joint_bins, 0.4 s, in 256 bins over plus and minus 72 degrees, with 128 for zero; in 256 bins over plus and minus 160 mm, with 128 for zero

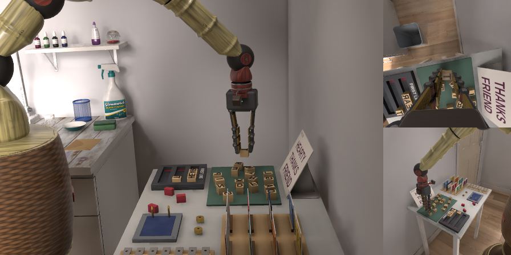R joints -2 43 23 68 0 45 -56, 740 31 84, 1 0 -100, 85 -52 1, 26. Torso joints 238. Base. Camera 178 -1300 550, 27 92 -27, 95 -30 -6

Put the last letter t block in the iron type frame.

124 106 140 154 124 109 128 46 128 128 128 128
